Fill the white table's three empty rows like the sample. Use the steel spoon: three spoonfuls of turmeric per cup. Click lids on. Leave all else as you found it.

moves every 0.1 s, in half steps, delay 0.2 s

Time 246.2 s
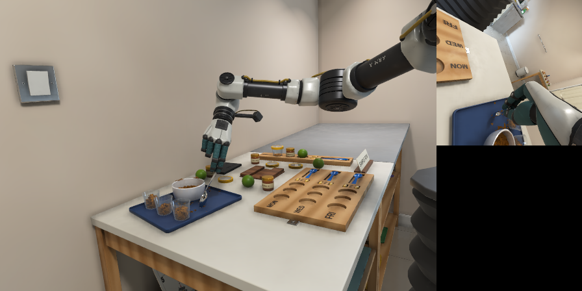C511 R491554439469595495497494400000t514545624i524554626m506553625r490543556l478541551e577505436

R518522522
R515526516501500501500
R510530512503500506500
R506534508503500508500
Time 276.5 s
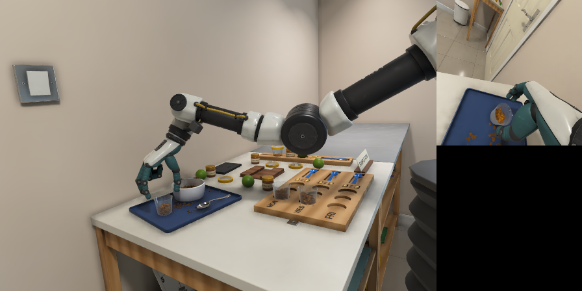C511 R452564428500600500408500461063t515507625i524586626m506585626r490541566l478539560e543524402

hold
hold
R506506500
R507518501
R506526503
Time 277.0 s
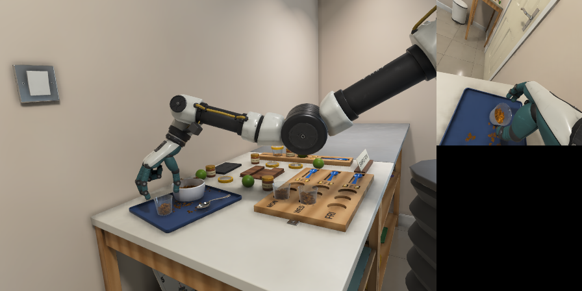C511 R452565428500600500408500462063t515507625i524586626m506585626r490541566l478539560e543525401

R503524500
R503514497
hold
hold
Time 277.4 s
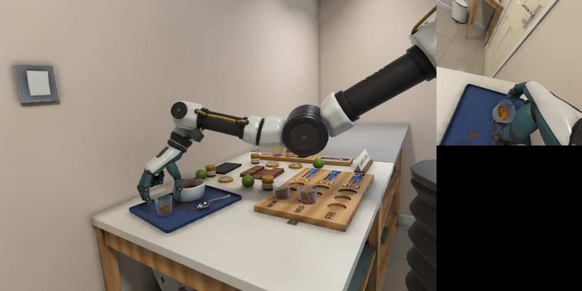C511 R453570428500600500408500462063t515507625i524586626m506585626r490541566l478539560e543525401

Rt500505500i500495500m500494500
Rt500511500i500489500m500488500
Ri500489500m500488500
Rt500510500m500494500
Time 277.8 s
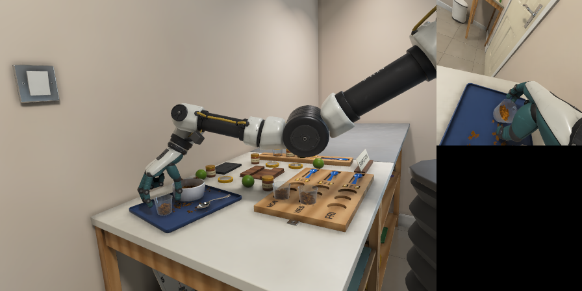C511 R453570428500600500408500462058t515510625i524583626m506582626r490541566l478539560e544526401

Rt500498500i500495500
Rt500502499i500498499m500497498r500500499
Rt500507498i499496499m500495498r500500497l501501498
Rt501513498m500495498
